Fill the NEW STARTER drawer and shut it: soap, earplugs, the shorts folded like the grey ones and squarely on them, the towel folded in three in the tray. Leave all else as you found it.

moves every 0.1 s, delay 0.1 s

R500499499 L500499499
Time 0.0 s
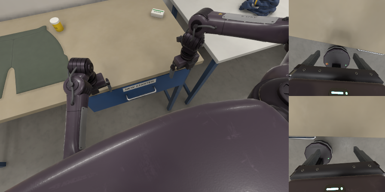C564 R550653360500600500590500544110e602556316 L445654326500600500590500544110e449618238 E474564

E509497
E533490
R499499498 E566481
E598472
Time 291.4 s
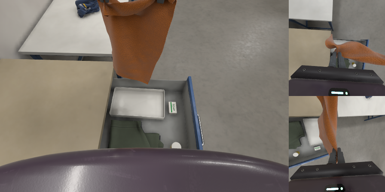C561 R514556368492590542510458590005e576498289 L470558370500598521600501494005e434496288 E500560

R500489498e498488503 L500489498e501488504
L500495499
hold
R501499499
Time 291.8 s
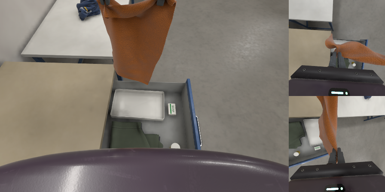C561 R514558368492590542510459590005e576497289 L470559370500598521600501494005e434495289 E500560

hold
hold
hold
hold
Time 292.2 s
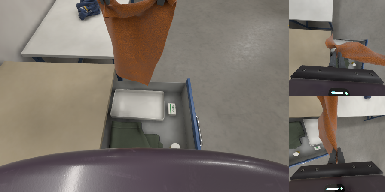C561 R514557368492590542510459590005e576497289 L470559370500598521600501494005e434495288 E500560

hold
hold
hold
hold
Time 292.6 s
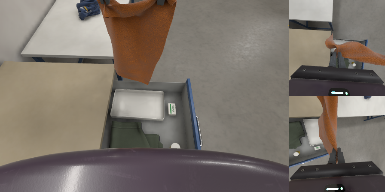C561 R514557368492590542510458590005e576497289 L470559370500598521600501494005e434495289 E500560

hold
hold
hold
R500499498
hold
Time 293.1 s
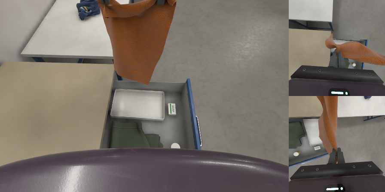C561 R514557368492590542510458590005e576497289 L470559370500598521600501494005e434495289 E500560

hold
L500499498
hold
hold
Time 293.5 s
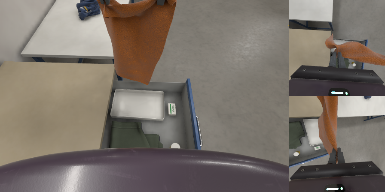C561 R514557368492590542510458590005e576497289 L470559370500598521600501494005e434495288 E500560

hold
B500500501
B500501505
B498503511
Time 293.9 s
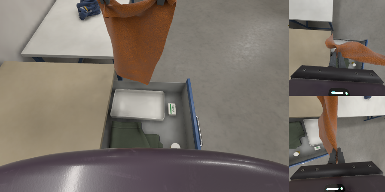C561 R514557368492590542510458590005e576497289 L470559370500598521600501494005e434495289 E500560

B497505518
B496507525
B494509532
R497499498500500499500 B493511538
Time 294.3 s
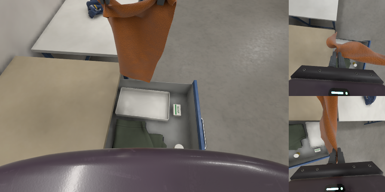C561 R514557368491590542510459590005e577497288 L470559370500598521600501494005e434495289 E500560

B492512544
B491514550
B490515555
B489516559
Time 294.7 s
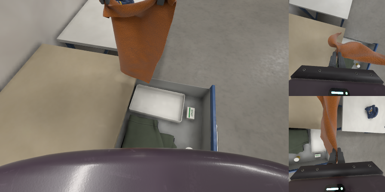C561 R514557368492590542510459591005e578497287 L470559370500598521600501494005e436495290 E500560

B488517564
B487518568
B487519572
B486520575
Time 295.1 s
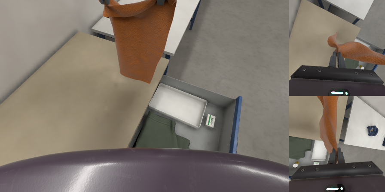C561 R514557368492590542510459591005e579497287 L470559370500598521600501494005e437495290 E500560

B485521578
B485521579
B485522581
B484522582
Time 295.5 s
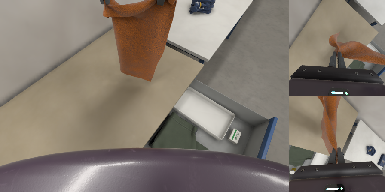C561 R514557368492590542510459591005e579497287 L470559370500598521600501494005e437495291 E500560

B484522583
B484521582
B485521582
B485521581
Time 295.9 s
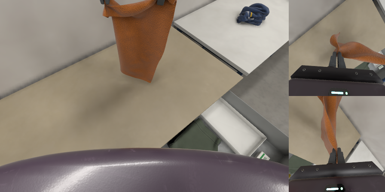C561 R514557368492590542510459591005e580497287 L470559370500598521600501494005e437495291 E500560

B485521579
B486521576
B487520573
B487519570
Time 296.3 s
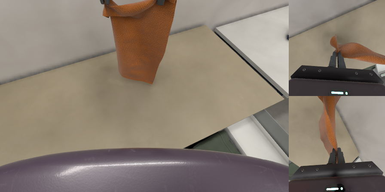C561 R514557368492590542510459591005e579497287 L470559370500598521600501494005e437495291 E500560

B487517566
B488516561
B490515556
B491514552
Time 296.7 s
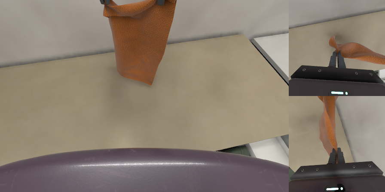C561 R514557368492590542510459590005e579497288 L470559370501598521600501494005e437495290 E500560

B492513547
B493511540
B494509534
B495508528
